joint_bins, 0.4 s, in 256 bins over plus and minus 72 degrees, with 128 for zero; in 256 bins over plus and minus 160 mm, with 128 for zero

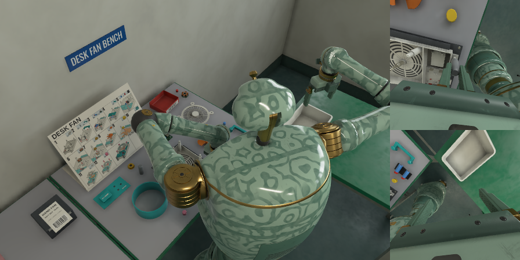R joints 59 94 -36 121 146 -129 75, 334 -441 307, -1 -1 -100, 2 -100 1, 110. L joints 93 12 -113 120 99 -84 76, 299 20 88, -2 0 -100, -86 -51 2, 19. Torso joints 329. Base. Camera -398 373 1231, 61 -22 -76, -34 -94 0

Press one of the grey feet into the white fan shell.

128 128 128 128 128 128 128 255 123 127 126 125 123 130 127 22 128 128 128 128
